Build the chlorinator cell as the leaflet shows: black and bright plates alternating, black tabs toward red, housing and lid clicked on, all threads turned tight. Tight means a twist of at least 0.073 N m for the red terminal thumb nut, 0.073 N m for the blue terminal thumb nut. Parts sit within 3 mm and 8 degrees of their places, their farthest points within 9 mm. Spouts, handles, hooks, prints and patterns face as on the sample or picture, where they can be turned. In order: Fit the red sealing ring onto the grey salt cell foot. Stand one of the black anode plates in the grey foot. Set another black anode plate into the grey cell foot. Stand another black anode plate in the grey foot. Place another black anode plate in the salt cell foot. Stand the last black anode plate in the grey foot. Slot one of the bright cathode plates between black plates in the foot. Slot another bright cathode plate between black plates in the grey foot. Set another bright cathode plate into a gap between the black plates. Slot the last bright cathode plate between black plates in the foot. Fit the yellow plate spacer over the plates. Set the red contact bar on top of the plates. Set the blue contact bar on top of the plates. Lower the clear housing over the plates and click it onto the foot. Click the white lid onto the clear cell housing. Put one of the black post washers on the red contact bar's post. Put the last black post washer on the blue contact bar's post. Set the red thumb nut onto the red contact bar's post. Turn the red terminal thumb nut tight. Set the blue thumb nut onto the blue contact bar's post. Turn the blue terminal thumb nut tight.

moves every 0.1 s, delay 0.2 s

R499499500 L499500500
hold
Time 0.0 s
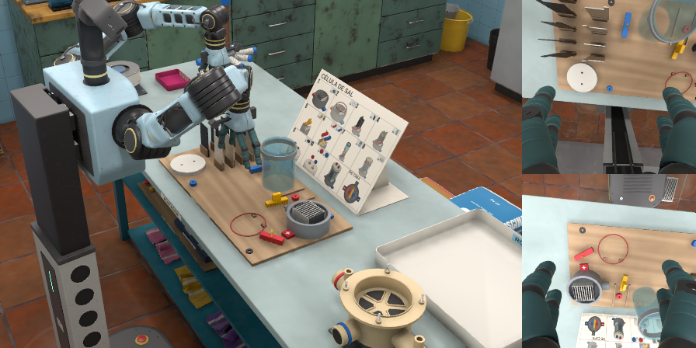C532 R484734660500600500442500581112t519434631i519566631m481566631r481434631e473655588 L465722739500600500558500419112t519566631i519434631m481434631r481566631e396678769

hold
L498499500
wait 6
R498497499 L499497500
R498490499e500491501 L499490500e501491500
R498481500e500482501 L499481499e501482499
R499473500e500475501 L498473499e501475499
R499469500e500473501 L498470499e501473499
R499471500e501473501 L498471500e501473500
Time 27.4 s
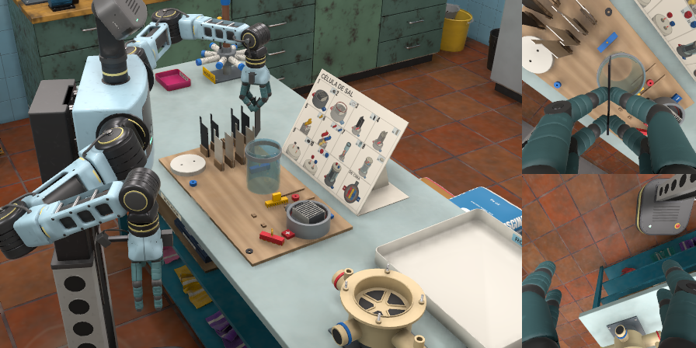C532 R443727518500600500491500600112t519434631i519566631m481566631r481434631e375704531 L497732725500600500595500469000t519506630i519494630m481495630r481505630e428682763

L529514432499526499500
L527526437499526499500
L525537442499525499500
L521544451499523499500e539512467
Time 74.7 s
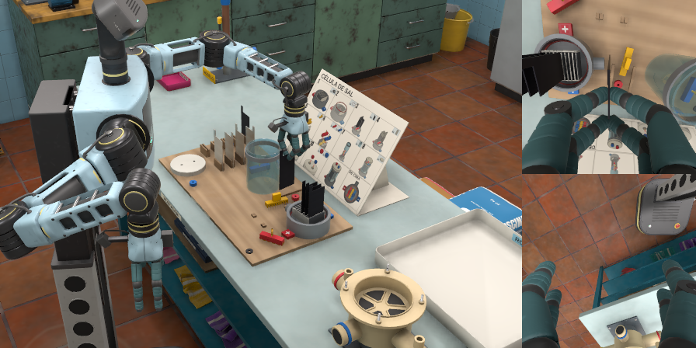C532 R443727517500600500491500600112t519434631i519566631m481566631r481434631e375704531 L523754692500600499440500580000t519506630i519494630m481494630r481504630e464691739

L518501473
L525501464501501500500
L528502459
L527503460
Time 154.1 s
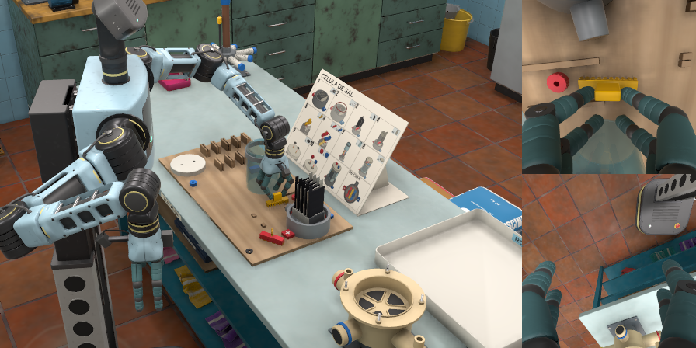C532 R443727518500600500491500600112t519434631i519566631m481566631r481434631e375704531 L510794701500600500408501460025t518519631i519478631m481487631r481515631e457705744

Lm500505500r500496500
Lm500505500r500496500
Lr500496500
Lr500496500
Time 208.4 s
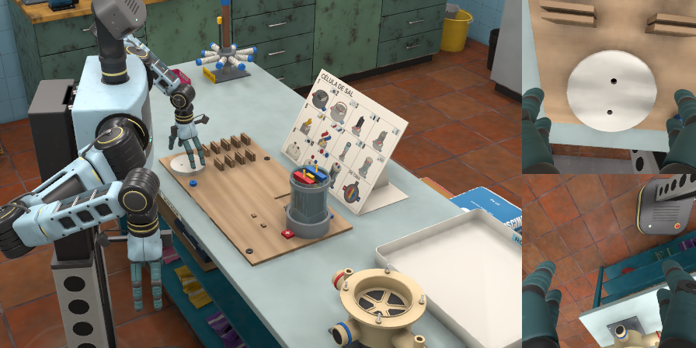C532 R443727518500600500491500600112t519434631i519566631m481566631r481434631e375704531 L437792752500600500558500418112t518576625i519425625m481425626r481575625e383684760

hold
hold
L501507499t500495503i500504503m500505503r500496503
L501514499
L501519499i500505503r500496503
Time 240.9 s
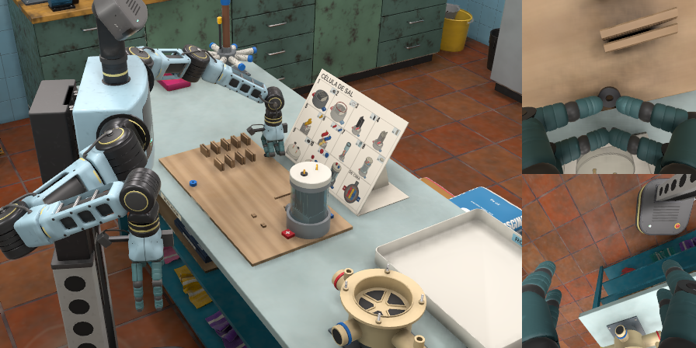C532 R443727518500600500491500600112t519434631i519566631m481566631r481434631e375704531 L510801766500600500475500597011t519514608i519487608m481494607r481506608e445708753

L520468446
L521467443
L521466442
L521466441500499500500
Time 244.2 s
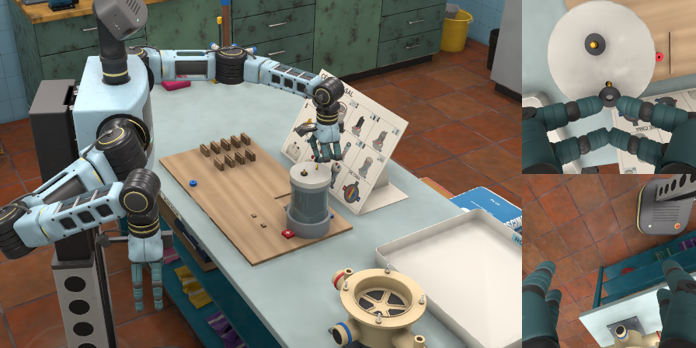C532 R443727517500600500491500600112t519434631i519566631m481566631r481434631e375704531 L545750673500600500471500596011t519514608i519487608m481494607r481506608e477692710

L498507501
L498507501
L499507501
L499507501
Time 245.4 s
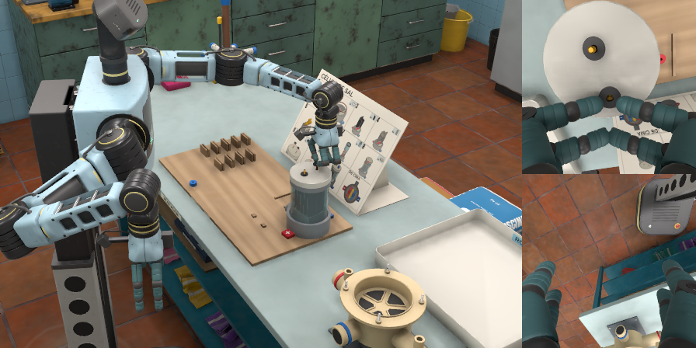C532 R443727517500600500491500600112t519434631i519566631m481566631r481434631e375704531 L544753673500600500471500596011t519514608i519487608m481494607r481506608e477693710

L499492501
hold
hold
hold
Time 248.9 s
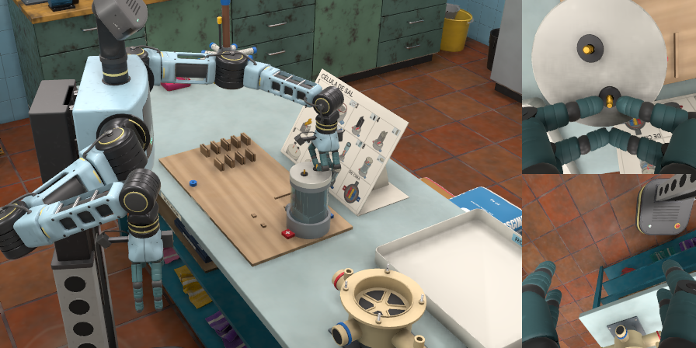C532 R443727517500600500491500600112t519434631i519566631m481566631r481434631e375704531 L544757673499600500472500596010t519514608i519487608m481494607r481506608e477695709

Lt500499500i500501500m500501500r500499500
Lt500501500i500499500m500499500r500501500
Lt500504500i500497500m500497500r500503500
Lt500506500i500494500m500495499r500505499
Lt500511501i500488501m500485500r500515500
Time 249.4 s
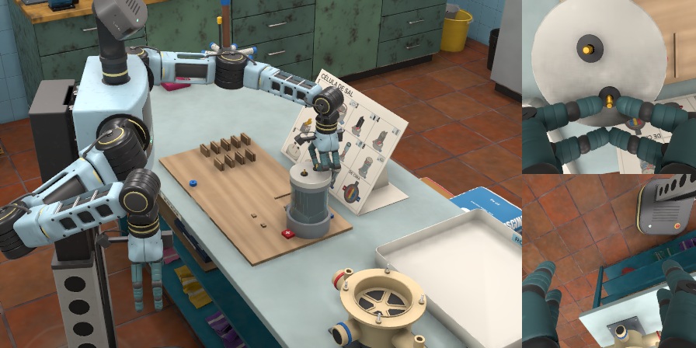C532 R443727517500600500491500600112t519434631i519566631m481566631r481434631e375704531 L544757673499600500472500596011t519514608i519487608m481493608r481507608e477695709

Lt500506501i500492501m500486501r500514501
hold
hold
hold
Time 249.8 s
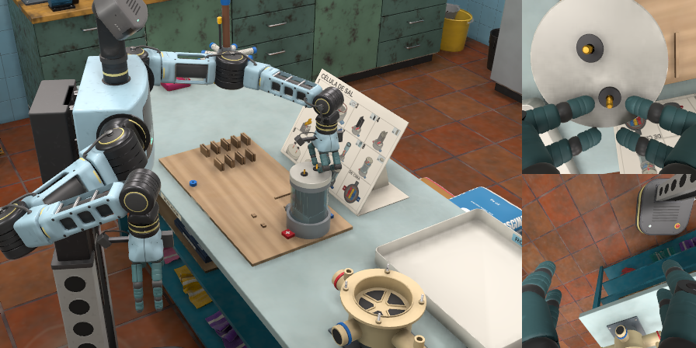C532 R443727517500600500491500600112t519434631i519566631m481566631r481434631e375704531 L544757673499600500472500596029t519523609i519478609m481482608r481518608e477695709

L499499501
L499495501r500501500
L498489501m500499500
L498482501
L498478501
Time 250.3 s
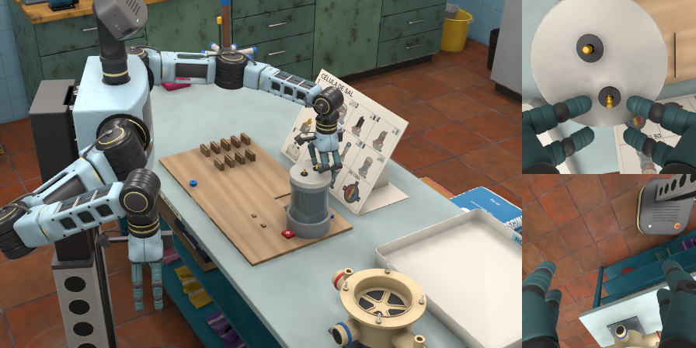C532 R443727517500600500491500600112t519434631i519566631m481566631r481434631e375704531 L544757673499600500472500596030t519523609i519477609m481477609r481523609e477695709

L498478501
L499482501
L499488501
hold
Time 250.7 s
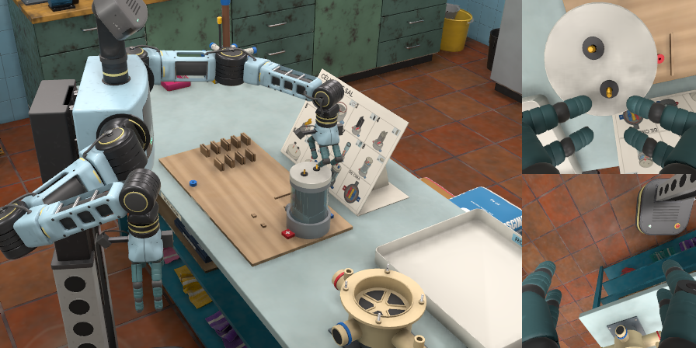C532 R443727517500600500491500600112t519434631i519566631m481566631r481434631e375704531 L544751673499600500472500596030t519523609i519477609m481477609r481523609e477692710

hold
hold
hold
Lm500500501
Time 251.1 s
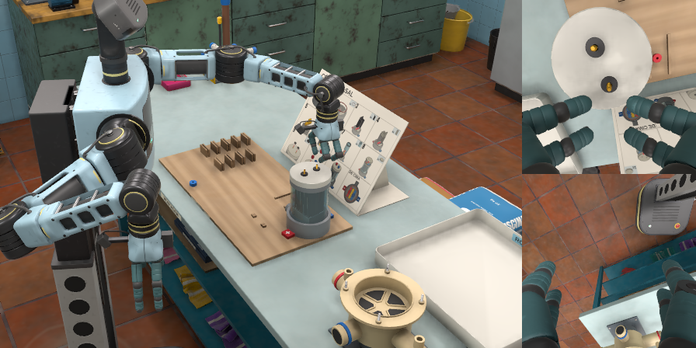C532 R443727517500600500491500600112t519434631i519566631m481566631r481434631e375704531 L544748673499600500472500596030t519523609i519477609m481477609r481523609e477691710

Lt500505507i500495507m500495507r500505507
Lt500518517i500482518m500482518r500518518
Lt500531521i500467521m500467521r500533521
Lt500534515i500467516m500467516r500533516
Li500472506m500473506r500527506
Lt500513500i500485501r500515501
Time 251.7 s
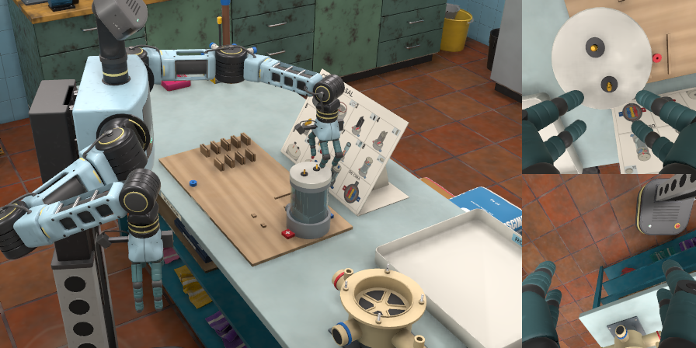C532 R443727517500600500491500600112t519434631i519566631m481566631r481434631e375704531 L544748673499600500472500596063t519540626i519461625m481461625r481539625e477691710

hold
hold
L496492504500505499500t500495500i500507500m500507500r500493500
L494484508500510499500t500488500i500512500m500513500r500488500
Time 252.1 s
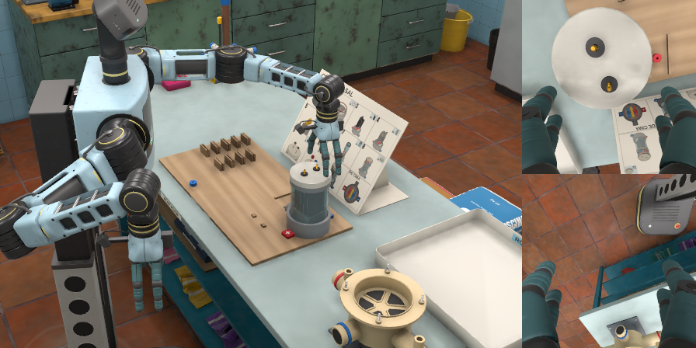C532 R443727517500600500491500600112t519434631i519566631m481566631r481434631e375704531 L544748673499600500472500596112t519565631i519435631m481435631r481565631e477691710

L490472514500518499500t500488500i500512500m500512500r500488500
L487463520500526500500t500489500i500511500m500511500r500489500
L481459529500534500500t500489500i500511500m500512500r500489500
L476462537500540500500t500489500i500511500m500512500r500489500
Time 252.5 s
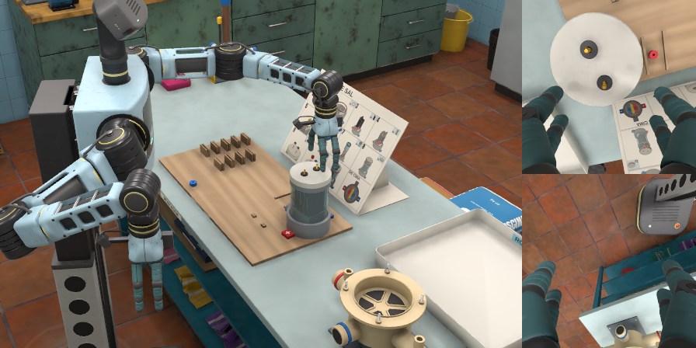C532 R443727517500600500491500600112t519434631i519566631m481566631r481434631e375704531 L544746674500600500478500597098t519557632i519442631m481443631r481557631e477689713

L471480544500544501500t500489500i500511500m500511500r500489500
L469503547500544501500t500489500i500511500m500511500r500489500
L474530540500544501500t500489500i500511500m500512500r500489500
L481550529500543501500t500488500i500511500m500512500r500489500
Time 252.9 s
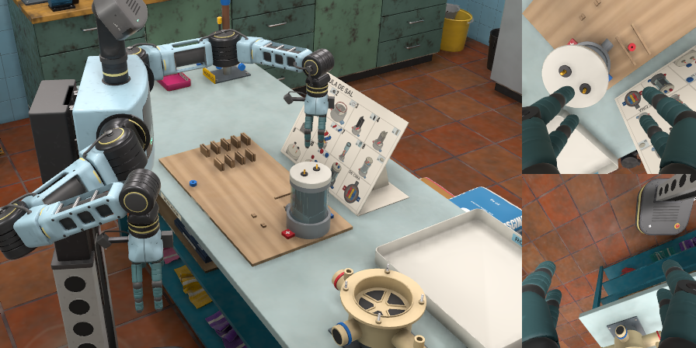C532 R443727517500600500491500600112t519434631i519566631m481566631r481434631e375704531 L537733684501600500520500598070t519542631i519456631m481457631r481544631e472684726

L488562518500542501500t500488500i500512500m500512500r500488500
L492567511500542500500t500494500i500512500m500505500r500488500
L493568508500541500500t500495500i500506500m500506500r500494500
L494568507500540500500t500498499i500502499m500502499r500498499
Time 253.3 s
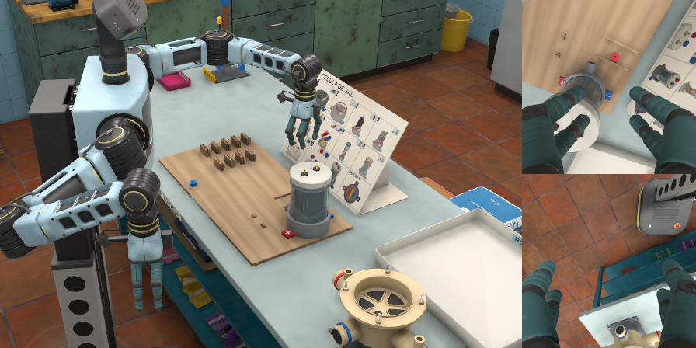C532 R443727518500600500491500600112t519434631i519566631m481566631r481434631e375704531 L531745695500600500562500578043t519528632i519469631m481470631r481531632e466690736

L494569506500535500500t500494498i500506498m500508498r500494498
L495568505500529499500t500499500i500502500m500503500r500498500
L496564504500519499500
L497556503
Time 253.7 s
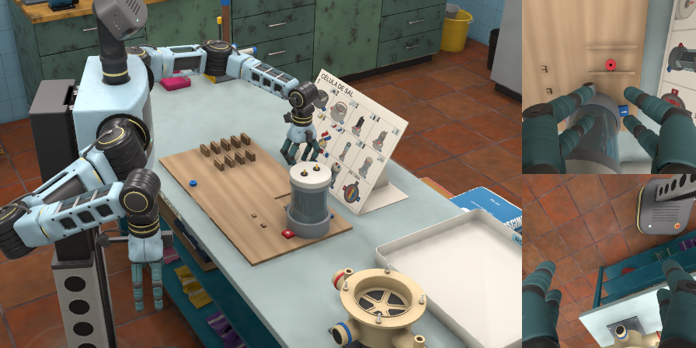C532 R443727517500600500491500600112t519434631i519566631m481566631r481434631e375704531 L529767697499600500589501545031t519523631i519476631m481476631r481524631e465699737

L498545502
L499533501
L499519501
hold
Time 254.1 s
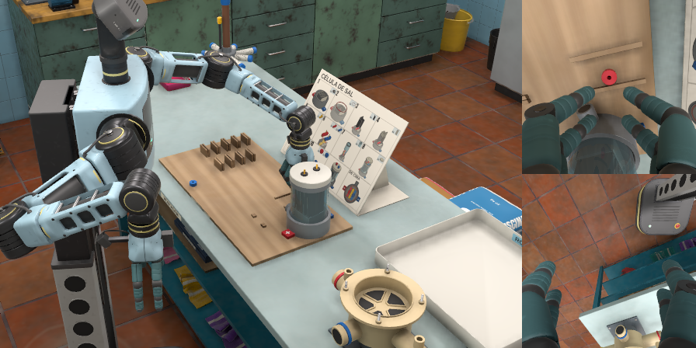C532 R443727517500600500491500600112t519434631i519566631m481566631r481434631e375704531 L528786698499600500596501529030t519523631i519477631m481477631r481523631e465706733

L499503501
hold
hold
hold
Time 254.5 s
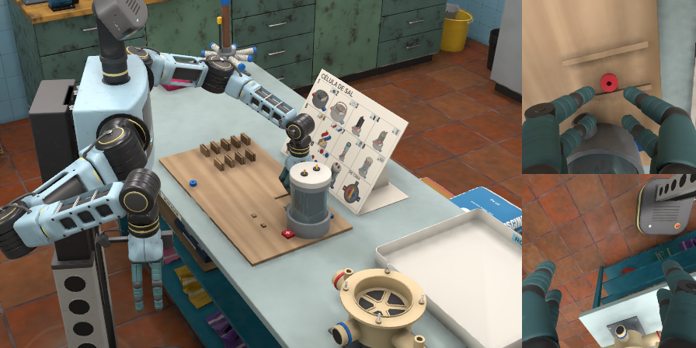C532 R443727517500600500491500600112t519434631i519566631m481566631r481434631e375704531 L528791698500600500596500529030t519523631i519477631m481477631r481523631e465709732

hold
hold
L499499500
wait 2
L499508500500501500500
L499517499
L499523500
L499522500
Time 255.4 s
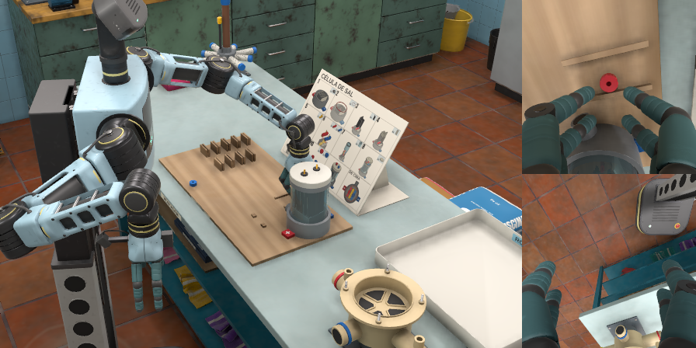C532 R443727517500600500491500600112t519434631i519566631m481566631r481434631e375704531 L528792698500600500596500529030t519523631i519477631m481477631r481523631e465709732

L499515501
hold
L499503500
hold
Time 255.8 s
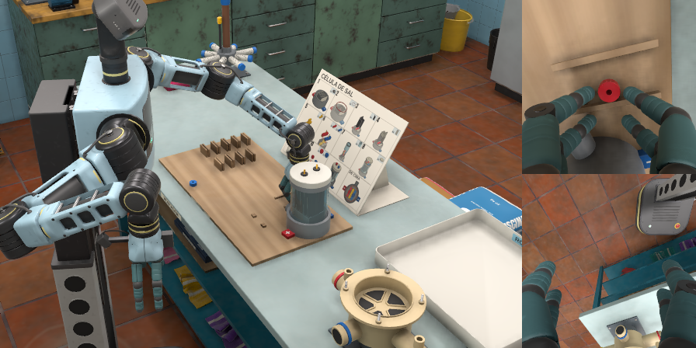C532 R443727517500600500491500600112t519434631i519566631m481566631r481434631e375704531 L528798698500600500596500529030t519523631i519477631m481477631r481523631e466712729

hold
hold
Lt500494500i500506500m500505500r500494500
hold
Lt500494500i500506500m500505500r500494500
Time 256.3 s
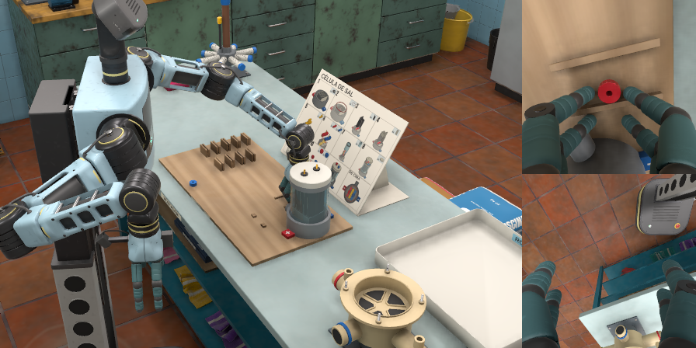C532 R443727517500600500491500600112t519434631i519566631m481566631r481434631e375704531 L528799698500600500596500529030t519523631i519477631m481477631r481523631e466713729

Li500503500m500505500r500494500
Lt500500499i500501500m500505500r500494500
Lm500505500r500494500
Li500501499m500505500r500494500
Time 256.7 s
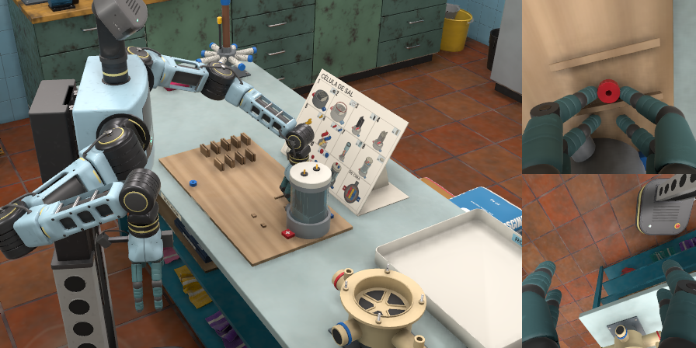C532 R443727517500600500491500600112t519434631i519566631m481566631r481434631e375704531 L528799698500600500596500529021t519518632i519481632m481484631r481516631e466713729

Lm500505500r500494500
Lm500505500r500494500
Lt500500501m500505500r500494500
Lm500505500
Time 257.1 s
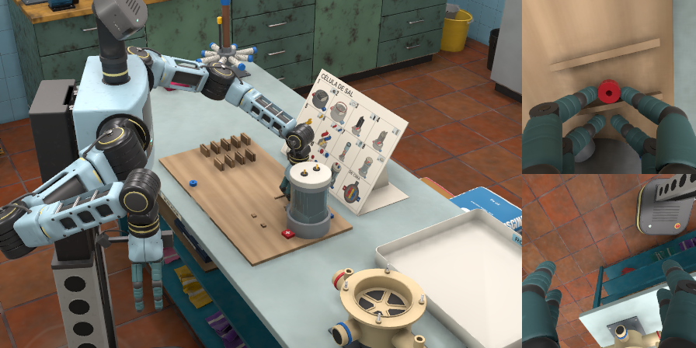C532 R443727517500600500491500600112t519434631i519566631m481566631r481434631e375704531 L528799698500600500596500529022t519519631i519481631m481489631r481509631e466713729

Lt500497499i500505499m500504498r500496498
Lt500491496i500514495m500512493r500488493
Lt500487494i500521491m500518489r500481488
L499495501m500518490r500482489
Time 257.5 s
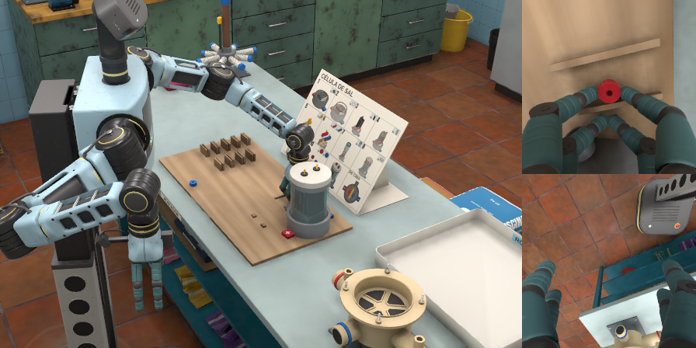C532 R443727517500600500491500600112t519434631i519566631m481566631r481434631e375704531 L528799698500600500596500529021t519518631i519482631m481492631r481505631e466713729

L499487501t500488496i500521491m500518490r500482489
L499473500500499500500
L500459499500497500500
L500447498500492500500r500482490e501473514
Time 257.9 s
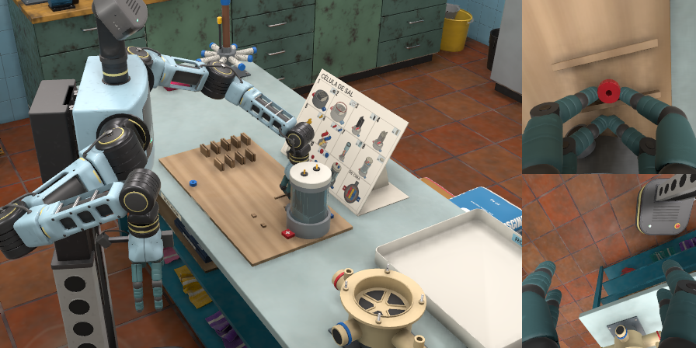C532 R443727517500600500491500600112t519434631i519566631m481566631r481434631e375704531 L528797698500600500596500529018t519517630i519483631m481493630r481504630e465712729

L501438495500484500500t500487495i500522490m500520489r500480488e501471513
L501432493500478500500e502470510
L501429491500474501500
L501428490500472501500
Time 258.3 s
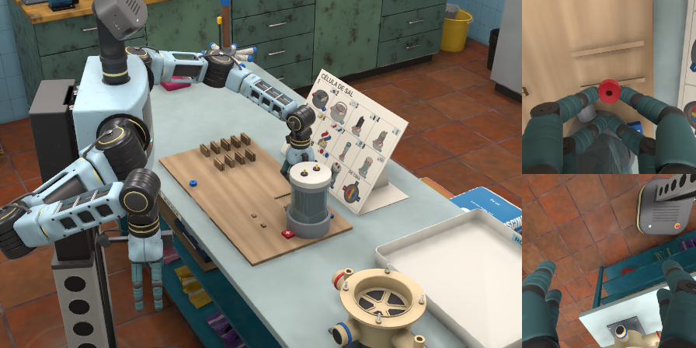C532 R443727517500600500491500600112t519434631i519566631m481566631r481434631e375704531 L529781697501600500592499538018t519517630i519483631m481494630r481504630e465705734

L501428490500471501500
L503432485500471500500
L505439475500471500500
L509452462500471501500
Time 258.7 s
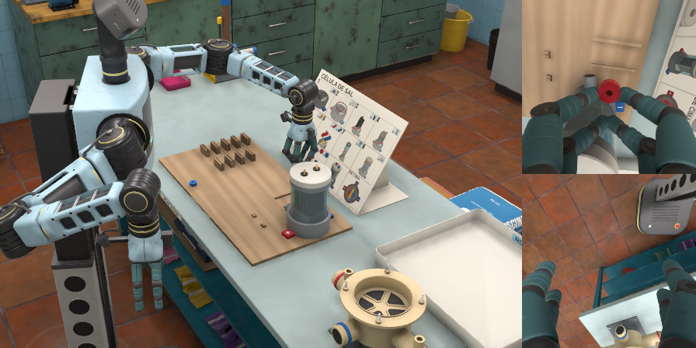C532 R443727517500600500491500600112t519434631i519566631m481566631r481434631e375704531 L529758693500600500577500564018t519517630i519483630m481494630r481504630e466696736

L512468448500471501500
L514483441500472501500
L514493440500474500500
L512499448500479499500
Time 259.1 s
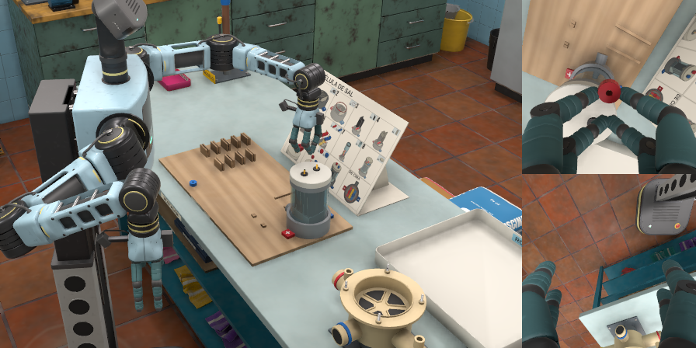C532 R443727518500600500491500600112t519434631i519566631m481566631r481434631e375704531 L532745684500600500556500583018t519517630i519483630m481494630r481504630e471690729

L508501460499484499500
L505501474499489499500
L502501486
hold
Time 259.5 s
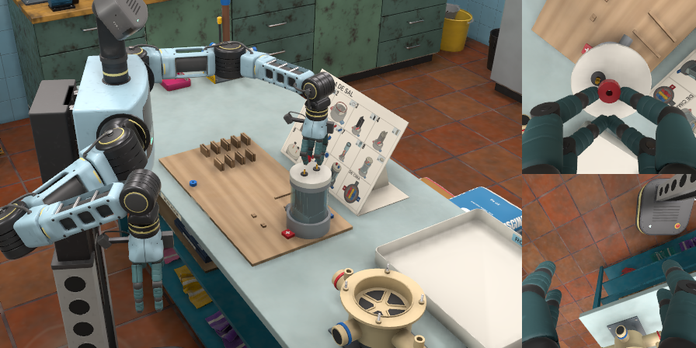C532 R443727517500600500491500600112t519434631i519566631m481566631r481434631e375704531 L537743665499600500533500595018t519517630i519483630m481494630r481504630e477689714

hold
hold
hold
hold
L497500502
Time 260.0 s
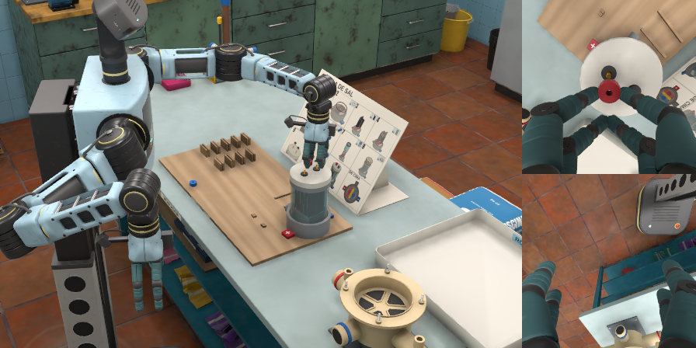C532 R443727517500600500491500600112t519434631i519566631m481566631r481434631e375704531 L537744662500600500529500596018t519517630i519483630m481494630r481504630e477689710

L494501502
L493501503
L492502503
L494503502
L495504502
